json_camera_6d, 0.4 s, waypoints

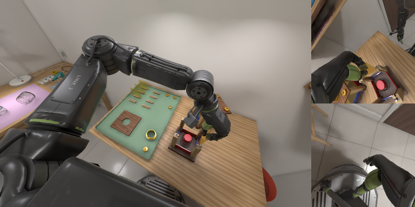R 268 847 554, -37 13 92, 52 85 9, 96, tips 15 -12 123, 21 106 124, 4 106 125, -13 107 122, -28 104 102. L 197 121 402, -3 59 81, -85 -44 29, 0, tips 16 -42 124, 23 -55 126, 7 -54 125, -10 -43 56, -22 -42 51. Base. Head 19 48. Camera 1424, 0 -67 -74
{"right": {"position": [0.268, 0.847, 0.554], "rotation": [0.771, -0.508, 0.384, 0.516, 0.852, 0.091], "gripper": 0.096, "thumb": [0.015, -0.012, 0.123], "index": [0.021, 0.106, 0.124], "middle": [0.004, 0.106, 0.125], "ring": [-0.013, 0.107, 0.122], "little": [-0.028, 0.104, 0.102]}, "left": {"position": [0.197, 0.121, 0.402], "rotation": [-0.524, 0.682, -0.511, -0.852, -0.437, 0.290], "gripper": 0.000, "thumb": [0.016, -0.042, 0.124], "index": [0.023, -0.055, 0.126], "middle": [0.007, -0.054, 0.125], "ring": [-0.010, -0.043, 0.056], "little": [-0.022, -0.042, 0.051]}, "base": [0.000, 0.000, 0.000], "head": [0.329, 0.837]}

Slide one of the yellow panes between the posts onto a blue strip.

{"right": {"position": [0.268, 0.847, 0.554], "rotation": [0.771, -0.508, 0.383, 0.516, 0.852, 0.091], "gripper": 0.096, "thumb": [0.015, -0.012, 0.123], "index": [0.021, 0.106, 0.124], "middle": [0.004, 0.106, 0.125], "ring": [-0.013, 0.107, 0.122], "little": [-0.028, 0.104, 0.102]}, "left": {"position": [0.203, 0.124, 0.401], "rotation": [-0.524, 0.682, -0.510, -0.851, -0.438, 0.290], "gripper": 0.000, "thumb": [0.017, -0.057, 0.118], "index": [0.022, -0.047, 0.123], "middle": [0.006, -0.047, 0.121], "ring": [-0.010, -0.043, 0.056], "little": [-0.022, -0.042, 0.051]}, "base": [0.000, 0.000, 0.000], "head": [0.328, 0.837]}
